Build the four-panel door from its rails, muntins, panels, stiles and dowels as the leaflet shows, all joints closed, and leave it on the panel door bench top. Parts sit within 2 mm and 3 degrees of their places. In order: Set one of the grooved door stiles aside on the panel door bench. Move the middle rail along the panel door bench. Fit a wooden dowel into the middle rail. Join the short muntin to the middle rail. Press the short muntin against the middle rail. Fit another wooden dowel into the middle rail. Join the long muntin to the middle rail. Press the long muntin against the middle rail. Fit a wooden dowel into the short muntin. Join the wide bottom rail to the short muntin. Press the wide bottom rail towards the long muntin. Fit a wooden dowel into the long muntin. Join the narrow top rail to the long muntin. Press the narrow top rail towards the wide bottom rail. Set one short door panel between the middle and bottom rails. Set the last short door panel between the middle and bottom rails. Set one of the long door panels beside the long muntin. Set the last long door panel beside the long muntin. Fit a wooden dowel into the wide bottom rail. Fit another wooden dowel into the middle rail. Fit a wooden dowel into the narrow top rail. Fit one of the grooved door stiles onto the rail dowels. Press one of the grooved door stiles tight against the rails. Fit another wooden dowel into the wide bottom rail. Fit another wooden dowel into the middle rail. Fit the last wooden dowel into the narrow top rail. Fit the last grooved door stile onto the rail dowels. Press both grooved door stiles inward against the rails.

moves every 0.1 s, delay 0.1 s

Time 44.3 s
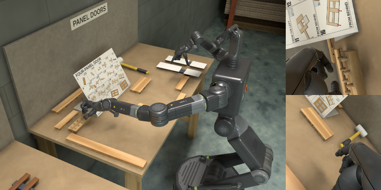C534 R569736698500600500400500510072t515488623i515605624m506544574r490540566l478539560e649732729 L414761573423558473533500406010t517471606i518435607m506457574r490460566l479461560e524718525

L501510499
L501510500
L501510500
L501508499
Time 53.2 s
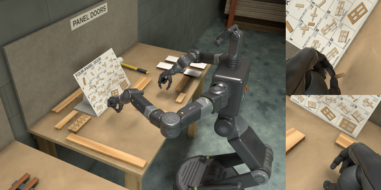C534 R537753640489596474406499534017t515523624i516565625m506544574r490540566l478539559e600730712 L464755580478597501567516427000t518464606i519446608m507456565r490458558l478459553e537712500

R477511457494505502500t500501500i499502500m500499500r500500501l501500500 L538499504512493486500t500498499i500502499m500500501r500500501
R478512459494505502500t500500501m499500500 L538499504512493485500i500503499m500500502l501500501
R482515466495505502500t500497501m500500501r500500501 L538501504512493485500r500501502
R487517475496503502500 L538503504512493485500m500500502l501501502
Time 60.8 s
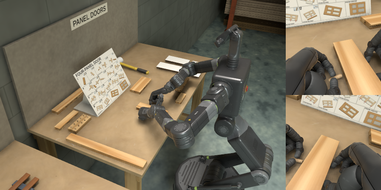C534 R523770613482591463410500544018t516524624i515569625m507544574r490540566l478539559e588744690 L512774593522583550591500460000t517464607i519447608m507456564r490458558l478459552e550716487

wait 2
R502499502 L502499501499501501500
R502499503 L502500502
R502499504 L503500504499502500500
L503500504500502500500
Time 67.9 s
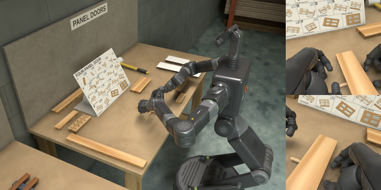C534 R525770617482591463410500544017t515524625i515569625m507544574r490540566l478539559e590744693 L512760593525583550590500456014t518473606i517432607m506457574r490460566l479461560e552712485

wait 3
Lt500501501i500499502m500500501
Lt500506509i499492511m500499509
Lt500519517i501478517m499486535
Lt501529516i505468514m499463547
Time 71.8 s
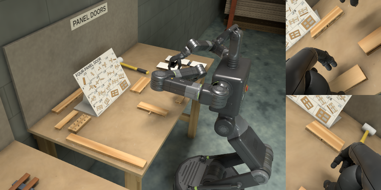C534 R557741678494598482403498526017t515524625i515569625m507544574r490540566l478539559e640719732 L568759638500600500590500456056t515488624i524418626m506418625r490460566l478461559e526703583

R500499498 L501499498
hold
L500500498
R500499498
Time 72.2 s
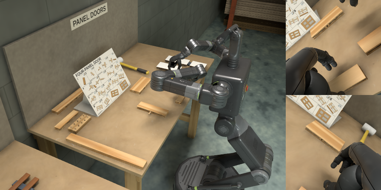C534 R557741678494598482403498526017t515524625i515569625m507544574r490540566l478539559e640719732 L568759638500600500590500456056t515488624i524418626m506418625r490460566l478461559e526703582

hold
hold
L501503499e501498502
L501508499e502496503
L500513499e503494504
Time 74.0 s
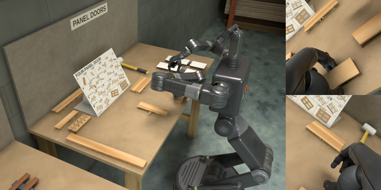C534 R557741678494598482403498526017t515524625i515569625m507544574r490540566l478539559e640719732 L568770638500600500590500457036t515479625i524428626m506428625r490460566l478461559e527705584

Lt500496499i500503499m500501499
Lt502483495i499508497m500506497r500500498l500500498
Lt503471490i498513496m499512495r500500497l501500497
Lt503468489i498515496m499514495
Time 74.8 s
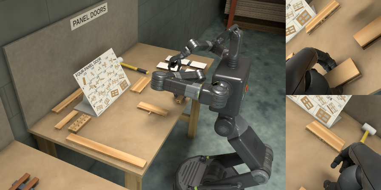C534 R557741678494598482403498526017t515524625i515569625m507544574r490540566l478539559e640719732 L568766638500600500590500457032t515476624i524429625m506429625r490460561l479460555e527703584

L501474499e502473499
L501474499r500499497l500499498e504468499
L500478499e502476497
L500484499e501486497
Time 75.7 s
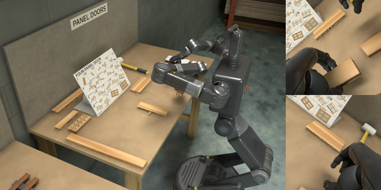C534 R557741678494598482403498526017t515524625i515569625m507544574r490540566l478539559e639719732 L568754638500600500590500457032t515476624i524429625m506429625r490458557l478458551e528691582

L494499499
L482499498
L468499495500501500500
L456499490
R496500494 L450498485
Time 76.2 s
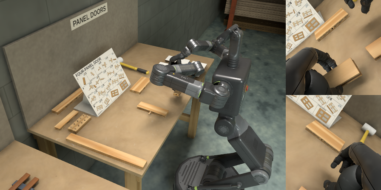C534 R557741678493598482403498526017t515524625i515569625m507544574r490540566l478539559e639719732 L562754637500600500590500457032t515476624i524429625m506429625r490458556l478458551e525691576

R489503486499501501500 L448498479
R481507475498503501500 L450498474500501500500e493502439
R476511464496504501500 L451499469e498502437
R476513456495505501500 L454499465e503503438
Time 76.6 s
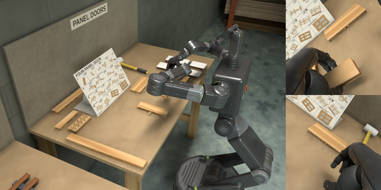C534 R552744671492598480404498528017t515524625i515569625m507544574r490540566l478539559e628723729 L539754628500600499589499455032t515476624i524429625m506429625r490458556l478458551e521693546

R478513451495505502500 L457498462e508503439
R480515448495505502500 L461499459
R480514449495505502500 L465498456501501500500
R478515450495505502500 L468500453500501500500
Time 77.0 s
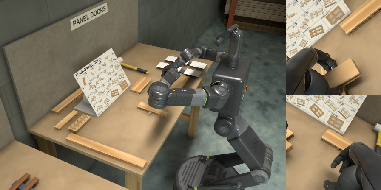C534 R543749654489596474406498534017t515524625i515569625m507544574r490540566l478539559e613727721 L523753614500600500589499455032t515476624i524429625m506429625r490458556l478458551e524694527

R476513451495505502500 L471500451
R475513451495505502500e460514463 L475501451500500501500
R476513453495505502500e465512462 L479503451e533510451
R478515457495505502500e472513464 L484507457500501500500e531509460
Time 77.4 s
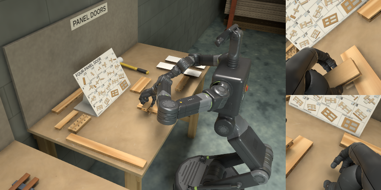C534 R532756630485593468409500541017t515524625i515569625m507544574r490540566l478539559e593736703 L510754592500600500589500454032t515476624i524429625m506429625r490458556l478458551e538700499

R483516465496504502500e481513469 L489512468
R489520477497503502500e491513479 L495516481
R494521488 L498516492
R498519496 L500511499
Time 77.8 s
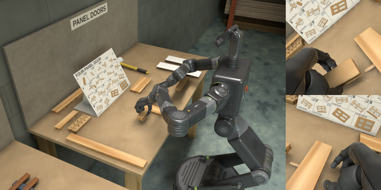C534 R525763617481591464411500546017t515524625i515569625m507544574r490540566l478539559e588741693 L506760579501600500588499453032t515476624i524429625m506429625r490458556l478458551e545703491

R501515500 L501505501
R502510501
hold
R501500500
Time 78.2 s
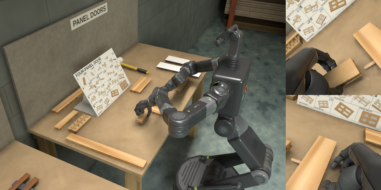C534 R525769616481591464411500546017t515524625i515569625m507544574r490540566l478539559e589743693 L505763579501600500588499453032t515476624i524429625m506429625r490458556l478458551e545703491

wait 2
R501499501
hold
R501499502 L501498502
Lt502470490i498517496
hold
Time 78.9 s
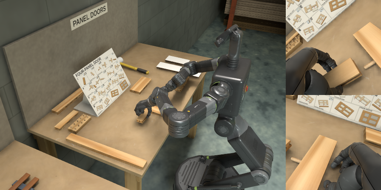C534 R525769617481591464411500546017t515524625i515569625m507544574r490540566l478539559e589744693 L505762580501600500588499453032t515476624i524429625m506429625r490458556l478458551e544703491

hold
R501500500 L502502501
R500501499 L503505501
R499502498 L503509501500500501500
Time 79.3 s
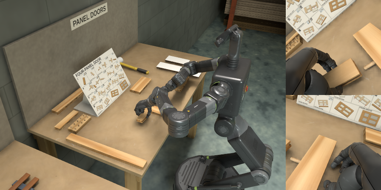C534 R525769617481591464411500546017t515524625i515569625m507544574r490540566l478539559e589744693 L506763580501600500589499453032t514476624i523429625m506429625r490458556l478458551e544704492

R499501498 L503511501
L503512502
L502510502
L502507502
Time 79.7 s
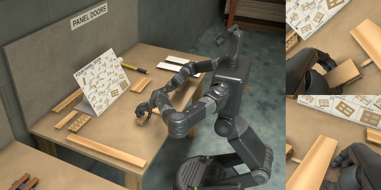C534 R524770616481591464411500546017t515524625i515569625m507544574r490540566l478539559e589744692 L506767580500600500589500454032t514476624i523429625m506429625r490458556l478458551e544705492

L501504501
L501502501
L501500501
Rt500500499 L502499502
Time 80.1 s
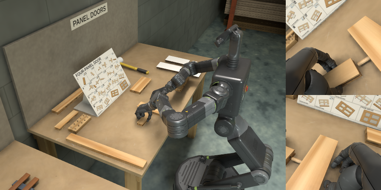C534 R524770616481591464411500546017t515524625i515569625m507544574r490540566l478539559e589744692 L506770580500600500589500454032t514476624i523430625m506429625r490458556l478458551e543705493

L503499504
L504499505
L504499505
L504499505
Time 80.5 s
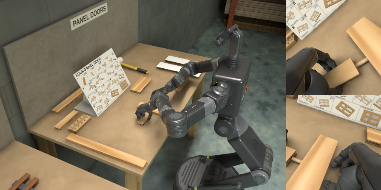C534 R524770616481591464411500546017t515524624i515569625m507544574r490540566l478539559e589744692 L507770582500600500589500453032t514476624i523430625m506429625r490458556l478458551e542705493

Rt500500501 L503499505
hold
hold
L502499501
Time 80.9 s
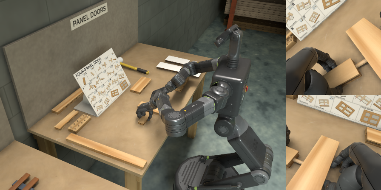C534 R525770616481591464411500546017t515524625i515569625m507544574r490540566l478539559e589744692 L508770583500600500589500454032t514476624i523430625m506429625r490458556l478458551e541705495

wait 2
Ri500501500 L503499503
L504499506
L505499508
R501499500500500500500 L505499508
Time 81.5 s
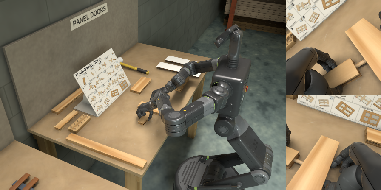C534 R525770616481591464411500546017t515524625i515569625m507544574r490540566l478539559e589744692 L508770584500600500589500454032t513476624i523430625m506429625r490458556l478458551e541705495

L503499504
L501499500t504477494i499513497m500513496
Rt501499500i500501501 L501499498t501492499i500505499m500504499
Rt501499499 L501499499t499500500i500499500m500499500
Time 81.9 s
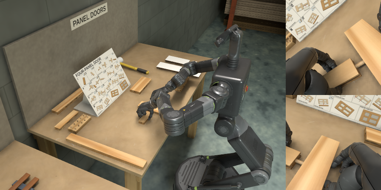C534 R525770616481591464411500546017t514525625i515569625m507544574r490540566l478539559e589744692 L508770585500600500589500454033t514477624i523429625m505429625r490458556l478458551e540706496

Ri500500501 Lt499501500m500498500
Lt500501499i500498500m500498500
Rt501500500 Lt500501500i500498500m500498500
Lt501505500i500494500m500495500r500501501l500501501
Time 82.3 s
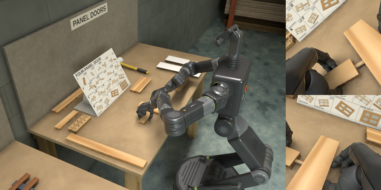C534 R525770616481591464411500546018t515524624i515570626m507544574r490540566l478539559e589744692 L509770584500600500589500454038t513480624i523427626m505427625r490458556l478458551e540706496

Ri500499499 Lt501510500i500491500m500491500r500503503l500501504
Rt500500501 Lt502508500i500493500m501494500r500502506l500501503
Lt501504500l501502504
Lr500500503l501502503
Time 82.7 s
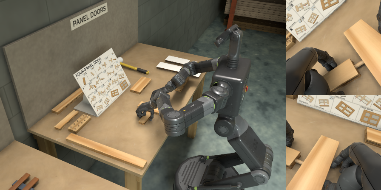C534 R525770616481591464411500546017t515524624i515569625m507544574r490540566l478539559e589744692 L508770584500600500589500453054t514488624i523419626m506419625r490460561l478460555e540706496

Lr500500502l501501503
L501497501r500500502
L501491501r500500502l500500502
L501484501r500500502
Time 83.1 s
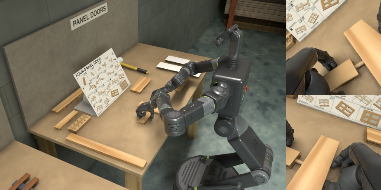C534 R525770616481591464411500546017t515524625i515569625m507544574r490540566l478539559e589744692 L508770584500600500589500454054t514488624i523419626m506419625r490460564l479461558e540706496

Rt501501500 L501476500r500500502
L501472500l500500501e503489497
L501473500
L502479501
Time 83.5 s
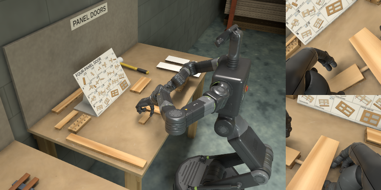C534 R525770616481591464411500546017t515524625i515569625m507544574r490540566l478539559e589744692 L508759584500600500589500454054t514488624i523418626m506419625r490460566l478461559e541702495

L502488501
L501495500
hold
hold
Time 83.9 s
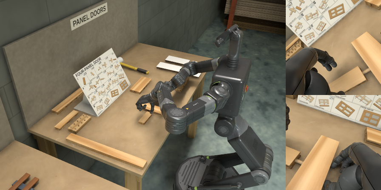C534 R525770616481591464411500546017t515524625i515569625m507544574r490540566l478539559e589744692 L508756584500600500589500454054t514488624i523418626m506419625r490460566l478461560e542701494

Rt501500499
Lt500501500i500499500
Lt501506501i499493501m499509497
Lt501514501i496485501m498529479
R501499500 Lt500520500i494480499m499535460
Lt500518498i494485497m501525456
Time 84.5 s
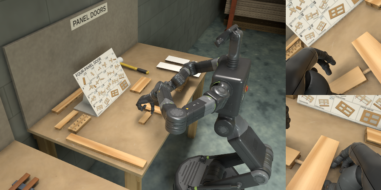C534 R525770616481591464411500546017t515524624i515569625m507544574r490540566l478539559e589744692 L508756584500600500589500454059t515498625i521407627m504440613r490460566l478461560e542701494

Rt501500501 Li496491497m501509474
Lm501503491
Lm501500495
hold
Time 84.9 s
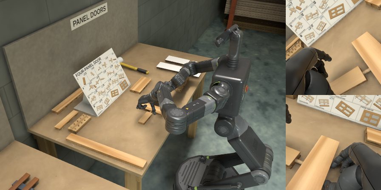C534 R525770616481591464411500546017t515524624i515569625m507544574r490540566l478539559e589744692 L508756584500600500589500454071t515512623i516394624m506457578r490460566l478461560e542701494

Lm500499497
hold
hold
Rt500501500
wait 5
Rt500500499
hold
hold
Rt500499500
L500499498501500499500t500496501i499511502
L497501493504500498500t500490501i499517502
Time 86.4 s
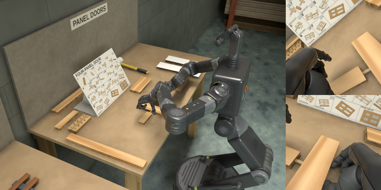C534 R524770616481591464411500546017t515525624i515569625m507544574r490540566l478539559e589744692 L508756584500600500589500453072t515512623i516395624m506456574r490460566l478461560e542701494

L492503485507500496500t500489501i500517501
L488504478510500494500t500487500i500512500
L486505474512500493500t500488500i500511500
L486506473512500494500t500488500i500512500
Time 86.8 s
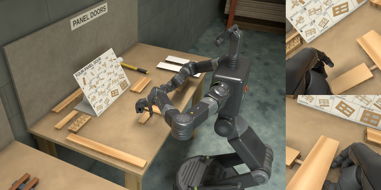C534 R524770616481591464411500546017t515524624i515569625m507544574r490540566l478539559e589744692 L505758578507599511588499453047t515498624i515415625m506456574r490460566l478461560e548704488

L487507475512500494500t500487500i500512500
L489506480510500496500t500489500i500512500
L493505487507500497500t500490500i500512500
L497502495t500491500i500512500
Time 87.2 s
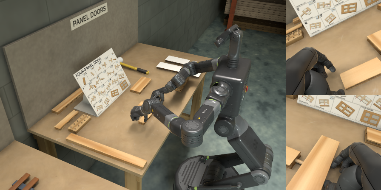C534 R525770616481591464411500546017t515524624i515569625m507544574r490540566l478539559e589744692 L500761568514595527588500453023t515482624i515431626m506456574r490460566l478461560e560707480

Lt500490500i500506500
Lt500490500i500504500
Lt500495500
Lt501494498i502510497m500500499r500500499l501499499
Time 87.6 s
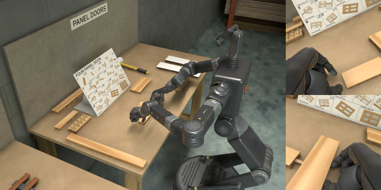C534 R525770616481591464411500546017t515524624i515569625m507544574r490540566l478539559e589744692 L499761568514595528588500453009t515471625i515439626m506456574r490460566l478461560e560707480

Lt500499500i500501500m500501500r500499500l501500500
Li500501500m500500501
Lt501492498i501506498m500500499r500500499l500500499
Lt500499500i500498500m500499500r500500501l500499500
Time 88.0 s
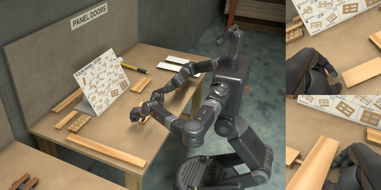C534 R525770616481591464411500546017t515524624i515569625m507544574r490540566l478539559e589744692 L500761568514595528588500453004t515469624i516443625m506456574r490460566l479461559e560707480

Lt500499500i500499500l500500501
Lt500496499i500503499m500500499r500500499l500500499
Lt501488496i502511496m500500497r500500497l500500497
Lt499501501i499496501m500501500r499500500l500500501
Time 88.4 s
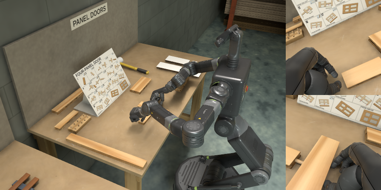C534 R525770616481591464411500546017t515524624i515569625m507544574r490540566l478539559e589744692 L500761568514595528588500453000t516462622i517448623m506456573r490460565l479461558e560707480

Lt499505502r500500501l500500502
Lm500500502r500500502l500500502
hold
hold
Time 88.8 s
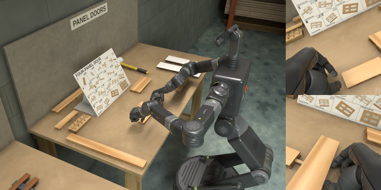C534 R525770616481591464411500546017t515524624i515569625m507544574r490540566l478539559e589744692 L499761568514595528588500453004t515467624i516440625m506456574r490460566l479461560e560707480

L501498500
L501497499
L501498499
L502500500499501500500
hold
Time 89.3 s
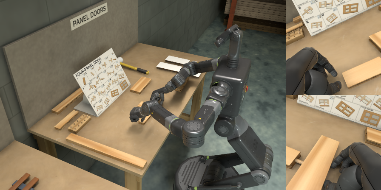C534 R525770616481591464411500546017t515524624i515569625m507544574r490540566l478539559e589744692 L500761568515595527588500453004t515467624i516440625m506456574r490460566l479461560e560707479

hold
hold
R502499501503500499500 L501504501
R503499502505501497500 L501509501
R504499503506501496500 L501514502501499500500
